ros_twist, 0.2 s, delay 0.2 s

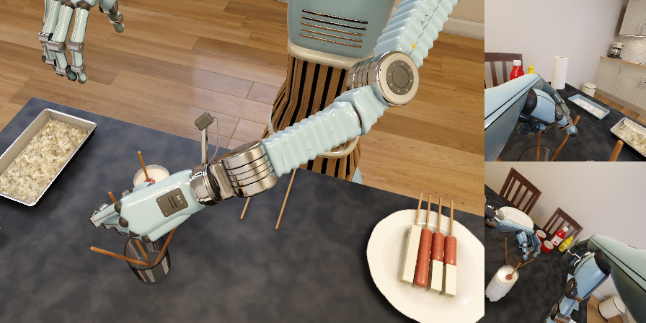R 497 -338 374, 0 0 -100, 100 0 0, 108, tips 16 23 126, 25 155 127, 7 155 127, -11 156 122, -28 156 103. L 672 -254 203, -32 -67 -67, -86 50 -8, 6, tips 17 -67 128, 17 -109 128, 7 -71 82, -9 -63 71, -21 -61 62. Camera 947 61 804, -57 -19 -80, -32 95 0

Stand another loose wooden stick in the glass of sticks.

right_twist: {linear: {x: 0.000, y: 0.000, z: 0.000}, angular: {x: 0.00, y: 0.00, z: 0.00}}
right_gripper: {position: 0.108}
right_thumb: {thumb_x: 0.000, thumb_y: 0.000, thumb_z: 0.000}
right_index: {index_x: 0.000, index_y: 0.000, index_z: 0.000}
right_middle: {middle_x: 0.000, middle_y: 0.000, middle_z: 0.000}
right_ring: {ring_x: 0.000, ring_y: 0.000, ring_z: 0.000}
right_little: {little_x: 0.000, little_y: 0.000, little_z: 0.000}
left_twist: {linear: {x: -0.014, y: 0.077, z: 0.104}, angular: {x: 0.04, y: -0.03, z: -0.04}}
left_gripper: {position: 0.003}
left_thumb: {thumb_x: 0.000, thumb_y: 0.000, thumb_z: 0.000}
left_index: {index_x: 0.000, index_y: 0.000, index_z: 0.000}
left_middle: {middle_x: 0.000, middle_y: 0.000, middle_z: 0.000}
left_ring: {ring_x: 0.000, ring_y: 0.000, ring_z: 0.000}
left_little: {little_x: 0.000, little_y: 0.000, little_z: 0.000}
